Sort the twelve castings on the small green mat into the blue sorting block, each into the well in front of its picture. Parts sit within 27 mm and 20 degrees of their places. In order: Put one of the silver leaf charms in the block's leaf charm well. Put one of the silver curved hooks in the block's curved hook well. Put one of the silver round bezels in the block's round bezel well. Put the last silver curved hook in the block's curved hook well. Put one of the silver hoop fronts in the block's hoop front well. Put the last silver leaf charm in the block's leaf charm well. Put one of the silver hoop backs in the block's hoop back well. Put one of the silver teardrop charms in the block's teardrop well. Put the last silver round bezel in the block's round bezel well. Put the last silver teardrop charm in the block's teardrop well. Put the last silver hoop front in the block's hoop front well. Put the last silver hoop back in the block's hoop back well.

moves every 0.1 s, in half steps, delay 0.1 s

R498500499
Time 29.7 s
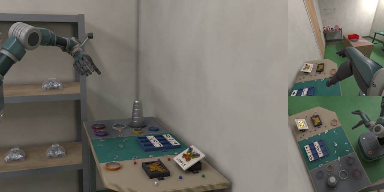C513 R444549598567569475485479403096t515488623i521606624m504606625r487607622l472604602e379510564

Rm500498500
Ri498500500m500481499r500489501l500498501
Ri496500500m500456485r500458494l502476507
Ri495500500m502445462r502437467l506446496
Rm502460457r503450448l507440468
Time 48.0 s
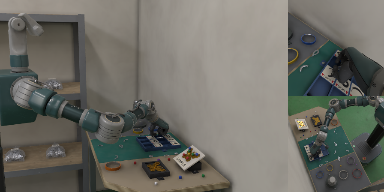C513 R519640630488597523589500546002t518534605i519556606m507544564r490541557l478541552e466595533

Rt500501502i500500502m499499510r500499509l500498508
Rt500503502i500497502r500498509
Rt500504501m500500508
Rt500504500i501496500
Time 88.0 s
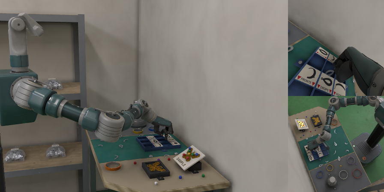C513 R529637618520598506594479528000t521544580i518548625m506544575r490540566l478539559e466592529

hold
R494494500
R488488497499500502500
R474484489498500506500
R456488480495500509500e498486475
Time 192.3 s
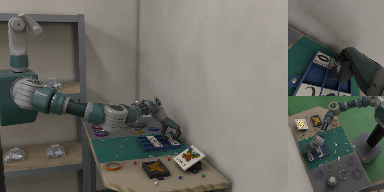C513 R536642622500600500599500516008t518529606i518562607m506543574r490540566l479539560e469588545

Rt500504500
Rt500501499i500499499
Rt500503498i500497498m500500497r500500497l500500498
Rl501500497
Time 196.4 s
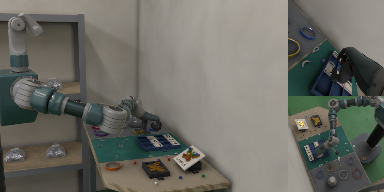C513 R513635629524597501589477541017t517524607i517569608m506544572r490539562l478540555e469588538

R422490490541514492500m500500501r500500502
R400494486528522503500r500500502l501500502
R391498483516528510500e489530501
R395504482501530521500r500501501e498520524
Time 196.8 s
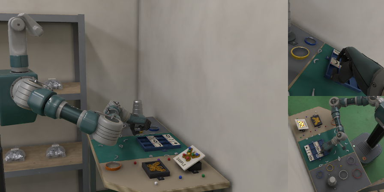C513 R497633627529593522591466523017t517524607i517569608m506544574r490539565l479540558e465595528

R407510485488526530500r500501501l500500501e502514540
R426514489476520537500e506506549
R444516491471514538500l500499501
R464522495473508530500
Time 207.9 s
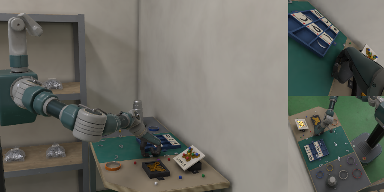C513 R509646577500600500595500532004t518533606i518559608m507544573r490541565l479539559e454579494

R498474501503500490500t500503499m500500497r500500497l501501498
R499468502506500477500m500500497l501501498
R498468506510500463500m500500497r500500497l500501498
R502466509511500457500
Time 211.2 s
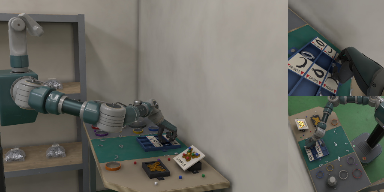C513 R530640609501600501594499533008t517530607i518561608m507545564r490542557l478541552e469582526

R461478477516510463500t500496500m500499507r500498506l501498505
R447484467523516454500m500500506r500499504
R438486463526520457500r500500504l500500504e468522433
R419488454521528477500m499500502r500500502l500500502e471514445
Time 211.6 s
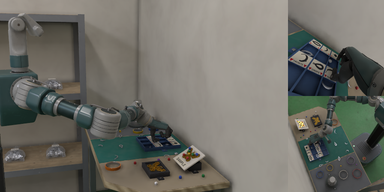C513 R523635604526596511593472523017t517525607i517569607m507544572r490541562l479539557e465584515

R403490445516538496500r500499503l500500502e476508456
R397494437512544507500m500500501r500500502e480508466
R395496435511546511500r500500502e483510473
R395500435511546513500e485512479
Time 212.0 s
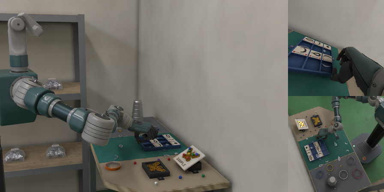C513 R504633592533593514594467495017t517525607i517569608m506544574r490540566l478539559e460586505

R395504437511548513500e489512487
R395508435509546513500e489512489
R397512437506542518500e489514489
R411514445502534532500e488508484
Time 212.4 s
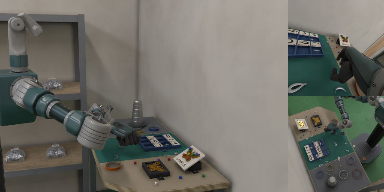C513 R486634581531594512591475466017t517525607i517569608m506544574r490540566l478539559e457589502

R431518457499524543500e489496480
R454522471498516537500
R469528483498510524500
R483524493499504512500
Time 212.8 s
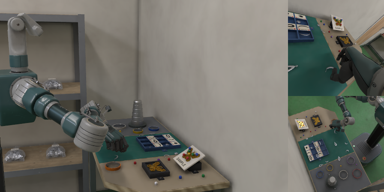C513 R471637571511599509586496449017t517525607i517569608m506544574r490540566l478539559e455589498

R492516498
hold
R498502501
hold
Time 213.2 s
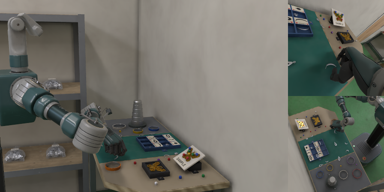C513 R469641570505599509585500448017t517525607i517569608m506544574r490540566l478539559e454590498

hold
R502504499t500503500i500497500
R505510495t501505500i501495500
R503514497
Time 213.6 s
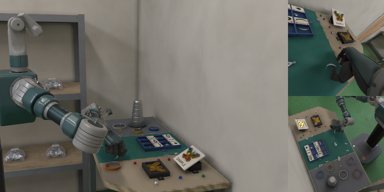C513 R470642570505599509585500448014t517526607i517568608m506544574r490540566l478539559e454590498

R500514500i500497500
R498514501i500498500
R498516501t500499499i500498499r500500499
Rt500505497i501492497m500500498r500500497l501500498
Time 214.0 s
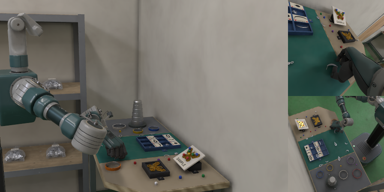C513 R470645569505599509585500448009t518530607i518564608m506544574r490540566l478539559e453591497

Rt500500499i500499500m499500500r500499500l501500500
Rt500505499i500496499m500500499r500500499l500500499
Rt499498502i499504502m500500501r500500501l500500501
Rt500500501i500499501m500500501
Rt500503501i500497501r500500501
R498500501
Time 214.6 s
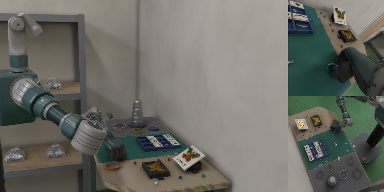C513 R470646569505599509585500448005t517532606i518561607m506544574r490540565l479539559e453591497

Rt500504500i501495500
Rt500503500i501495500
hold
Rt500502500i500496500
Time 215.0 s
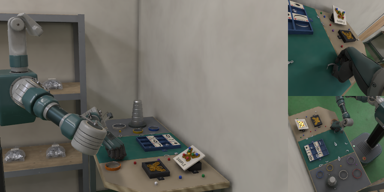C513 R470646569505599509585500448000t518536606i519556608m506544574r490540566l479539559e453591497

Rt500502500i500496500
Rt500502500i500497500
Rt500499500i500499500
Rt500501499i500498499m500500498r500500499l500500499
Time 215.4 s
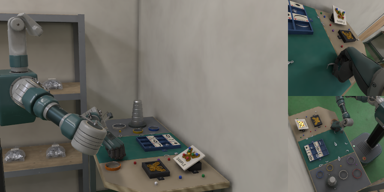C513 R470646570506599509585500448000t518538606i519553608m506544574r490540566l479539559e453591497

Rm500500497r500500497l500500498
Rt500502499m500500497l501500497
R496492499m500500497r500500497
R496482501499500498500r500501498l500501498
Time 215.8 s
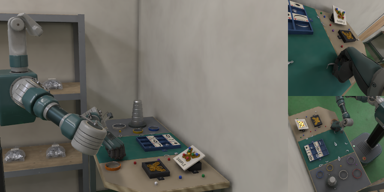C513 R470646569505599509585500448000t518538606i519552608m506544572r490540564l479539558e453591497

R499472502499502489500m500500498r500501498
R501468504499502479500
R504466507501502473500
R506468510501500473500e509496513
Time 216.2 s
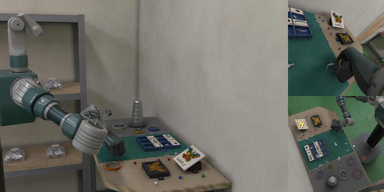C513 R471641570512599508585494447000t517538606i519552608m506544569r490541561l478540555e454591498

R504480507501500482500e508492508
hold
hold
hold
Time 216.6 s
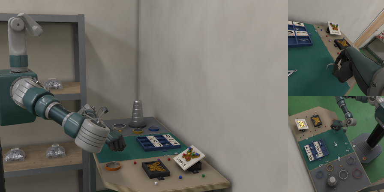C513 R472637571525596509583483447000t517538606i519552608m506544569r490541561l478540555e455591500

R498498501
R501496502
R519488515499496498500
R541480532498490493500
R568482554497478489500
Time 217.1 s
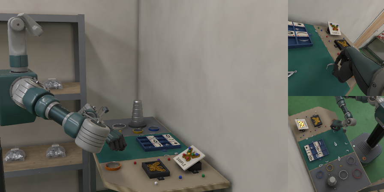C513 R473636571525596509583483447000t517538606i519552608m506544569r490541561l478540555e456591501

R590488566495468486500
R601496572493462488500e516484519
R599500572489460493500e519482524
R580504559477470510500e526484542
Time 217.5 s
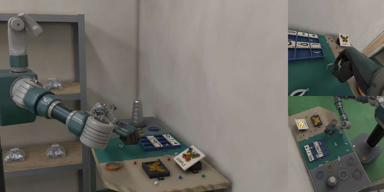C513 R491634584530595511590475465000t517538606i519552608m506544569r490541561l478540555e459589506

R557504542462482527500e533486563
R539504533455490538500e535484578
R530508527456492540500e530486581
R523514521465494532500e521490568
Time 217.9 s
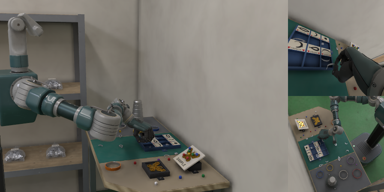C513 R504635592518598496597482483000t517538606i519552608m506544569r490541561l478540555e465586518

R517522515475496522500
R508526508487496511500
R501526502
R498516499
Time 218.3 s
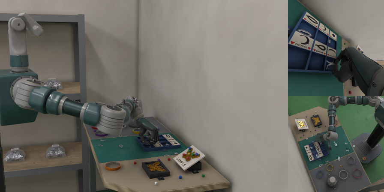C513 R508639596497596474599500490000t517538606i519552608m506544569r490541561l478540555e468585529

Ri501497498
R498500501
hold
hold
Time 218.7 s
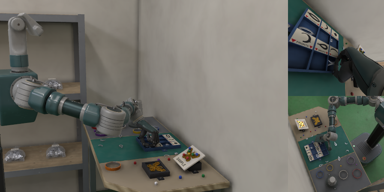C513 R508641596498596474600500490000t517538606i519552608m506544569r490541561l478540555e468586529

hold
R498498499500502500500t500501500i500499499
R498498501500504500500t500501500i500500501
Rt500499500i500501500
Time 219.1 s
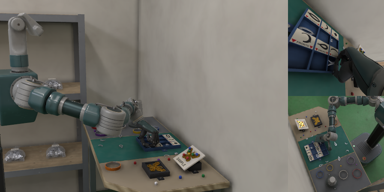C513 R508642596498596474599500490000t517538606i520552608m506544569r490541561l478540555e468586529

R498496501t500498500i500502500
R499486498501504496500t500497500i500503500
R503474495506508493500t500492500i499510500m500500503r500500502l500500502
R509472488520516480500i498510500m500500504
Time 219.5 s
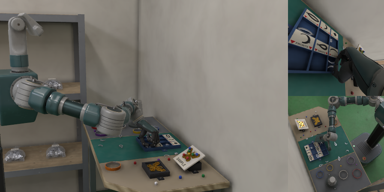C513 R508641595498597474599499488000t517536606i520554608m506544569r490541561l478540555e468586530

R515476481531522469500t500496500m500500504r500500502
R517484476539528463500m500500503r500500502l500500502
R521486477543530462500r500500502e484510452
R523492475543536464500r500500502
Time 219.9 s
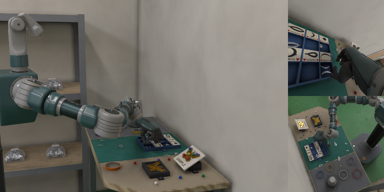C513 R512636593513599492595485472009t517530606i518564608m506543573r490541564l478540558e466587522

R528494472538544473500
R531498469525554492500r500499501l501499501
R536500466513558514500
R535506468504556530500
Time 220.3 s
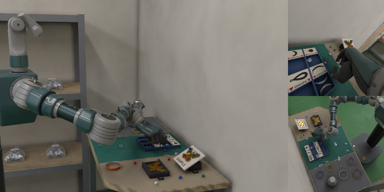C513 R519635587531594510578480441009t517530606i518564608m506543574r490541566l478540559e464590518

R533510469503550536500e514494547
R523518477502538530500
R514522485503528519500
R504522493502516509500
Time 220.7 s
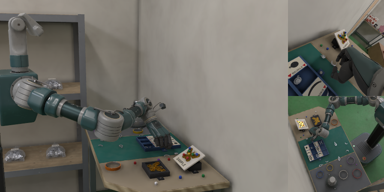C513 R525637581513599505555497417009t517530606i518564608m506543574r490540566l479539560e467590527

R501514496
R498506499500500500500
hold
hold
